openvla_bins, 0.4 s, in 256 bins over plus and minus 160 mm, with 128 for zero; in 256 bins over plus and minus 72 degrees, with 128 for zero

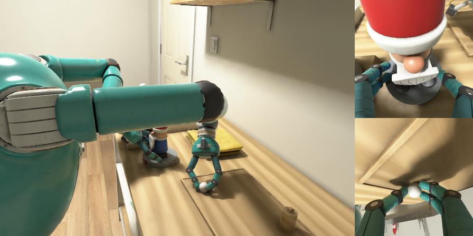R 80 205 794, -10 93 -36, 95 -2 -31, 20, tips 0 -19 145, 12 18 146, -12 18 146. L -80 122 965, 68 59 43, 20 42 -89, 93, tips 0 56 145, 12 -54 147, -12 -54 146. Base. Camera 499, 3 -93 -35

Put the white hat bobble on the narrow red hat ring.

128 129 129 122 126 131 11 128 129 127 128 128 128 128 128 128 128 128 128 128 128 128 187 128 128 128 128 128 128 128 128 128 128 128 128
